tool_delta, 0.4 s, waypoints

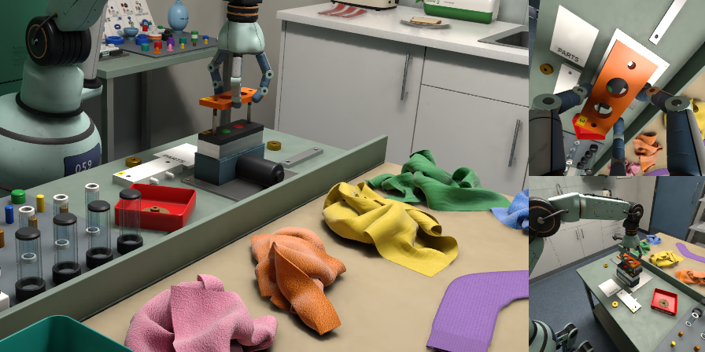R -25 400 1461, 0 100 -1, 81 -1 -59, 63, tips 0 -46 147, 29 20 146, -30 21 145. Base. Camera 570, 2 36 93, 100 -6 0

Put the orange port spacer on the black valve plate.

R500499510500500500485t500514498i494491498m506491498 B500500500
